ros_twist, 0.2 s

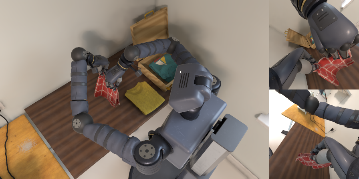R 446 25 272, 0 0 -100, 34 94 0, 0, tips 13 38 125, 21 50 125, 4 49 127, -12 47 122, -28 49 109. L 558 -5 272, 0 0 -100, 20 98 0, 0, tips 16 -39 125, 21 -52 126, 4 -48 125, -13 -47 122, -28 -49 109. Base. Camera -61 504 1266, 35 -45 -82, -75 -66 4

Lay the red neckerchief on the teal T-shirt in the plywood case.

right_twist: {linear: {x: 0.000, y: 0.000, z: 0.000}, angular: {x: 0.00, y: 0.00, z: 0.00}}
right_gripper: {position: 0.000}
right_thumb: {thumb_x: 0.000, thumb_y: 0.000, thumb_z: 0.000}
right_index: {index_x: 0.000, index_y: 0.000, index_z: 0.000}
right_middle: {middle_x: 0.000, middle_y: 0.000, middle_z: 0.000}
right_ring: {ring_x: 0.000, ring_y: 0.000, ring_z: 0.000}
right_little: {little_x: 0.000, little_y: 0.000, little_z: 0.000}
left_twist: {linear: {x: 0.000, y: 0.000, z: 0.000}, angular: {x: 0.00, y: 0.00, z: 0.00}}
left_gripper: {position: 0.000}
left_thumb: {thumb_x: 0.000, thumb_y: 0.000, thumb_z: 0.000}
left_index: {index_x: 0.000, index_y: 0.000, index_z: 0.000}
left_middle: {middle_x: 0.000, middle_y: 0.000, middle_z: 0.000}
left_ring: {ring_x: 0.000, ring_y: 0.000, ring_z: 0.000}
left_little: {little_x: 0.000, little_y: 0.000, little_z: 0.000}
cmd_vel: {linear: {x: 0.000, y: 0.000}, angular: {z: -0.54}}
